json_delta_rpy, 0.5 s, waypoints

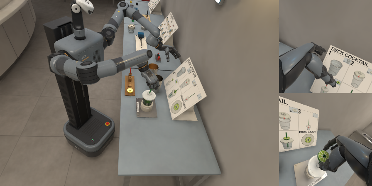R 553 87 222, 7 15 -99, 96 -27 3, 26, tips 16 16 123, 26 73 125, 6 44 67, -13 41 60. L 550 448 253, 77 -28 -57, -35 -94 -1, 96, tips 17 13 122, 29 -106 123, 6 -107 125, -18 -107 121. Base. Camera 806 -684 960, -28 65 -71, 86 50 12

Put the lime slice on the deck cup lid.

{"right": {"position": {"x": -5.2, "y": -4.8, "z": -44.3}, "grip": 0.12, "thumb": {"thumb_x": 1.3, "thumb_y": 5.6, "thumb_z": -0.5}, "index": {"index_x": 0.1, "index_y": -5.4, "index_z": -0.9}, "middle": {"middle_x": 0.0, "middle_y": 0.0, "middle_z": -0.1}, "ring": {"ring_x": 0.1, "ring_y": 0.0, "ring_z": -0.1}}, "left": {"position": {"x": 0.1, "y": 0.0, "z": 0.0}, "thumb": {"thumb_x": 0.1, "thumb_y": 0.0, "thumb_z": 0.1}, "index": {"index_x": 0.1, "index_y": -0.1, "index_z": 0.0}, "middle": {"middle_x": 0.0, "middle_y": 0.5, "middle_z": -0.1}, "ring": {"ring_x": -0.4, "ring_y": 0.0, "ring_z": 0.0}}}
